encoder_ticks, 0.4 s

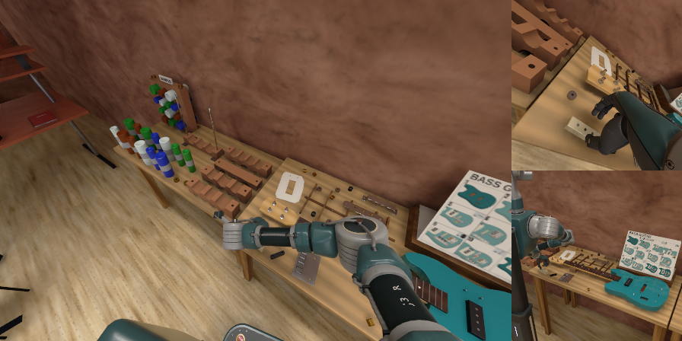R joints 59 -2 -113 83 28 -89 126, 433 131 53, 0 -1 -100, 92 -38 0, 37, tips 15 21 125, 23 73 126, 7 73 125, -10 40 66, -22 39 60. Torso joints 856. Base. Head 19 47. Camera 129 25 777, 64 22 -73, 33 -94 0
2724,2022,765,2990,2371,1032,3485,37,15,21,125,23,73,126,7,73,125,-10,40,66,-22,39,60,856,0,0,2048,2266,2584

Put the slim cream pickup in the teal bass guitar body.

2718,2024,764,2992,2366,1036,3490,38,15,21,125,23,73,126,6,74,126,-10,40,67,-21,39,60,856,0,0,2048,2266,2584
